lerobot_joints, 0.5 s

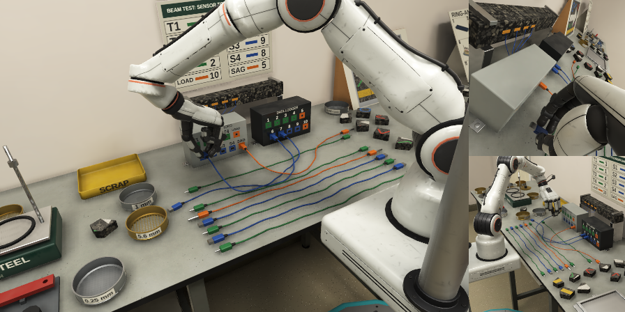R joints -42 40 78 -63 102 103, 585 299 89, 4 1 -100, 12 -99 0, 9, tips 22 53 175, 33 83 177, 8 83 177, -15 61 79, -31 59 73. Torso joints 468. Base. Camera -234 552 539, 80 -34 -49, -44 -90 -9
{"j1.pos": -41.7, "j2.pos": 39.9, "j3.pos": 77.6, "j4.pos": -62.7, "j5.pos": 102.4, "j6.pos": 103.0, "grip.pos": 6, "thumb_x.pos": 21.9, "thumb_y.pos": 53.0, "thumb_z.pos": 174.7, "index_x.pos": 32.9, "index_y.pos": 83.5, "index_z.pos": 176.8, "middle_x.pos": 8.2, "middle_y.pos": 82.7, "middle_z.pos": 177.0, "ring_x.pos": -14.6, "ring_y.pos": 61.0, "ring_z.pos": 79.4, "little_x.pos": -31.1, "little_y.pos": 59.2, "little_z.pos": 72.6, "t1.pos": 468.4, "forward.pos": 0.0, "left.pos": 0.0, "turn_left.pos": 0.0}

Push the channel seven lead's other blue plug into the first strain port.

{"j1.pos": -39.3, "j2.pos": 45.3, "j3.pos": 74.3, "j4.pos": -60.4, "j5.pos": 103.6, "j6.pos": 107.9, "grip.pos": 0, "thumb_x.pos": 24.1, "thumb_y.pos": 75.3, "thumb_z.pos": 166.4, "index_x.pos": 31.1, "index_y.pos": 72.0, "index_z.pos": 172.8, "middle_x.pos": 7.8, "middle_y.pos": 71.4, "middle_z.pos": 172.1, "ring_x.pos": -15.0, "ring_y.pos": 61.5, "ring_z.pos": 78.7, "little_x.pos": -30.1, "little_y.pos": 58.6, "little_z.pos": 73.3, "t1.pos": 468.5, "forward.pos": 0.1, "left.pos": 0.1, "turn_left.pos": 0.0}
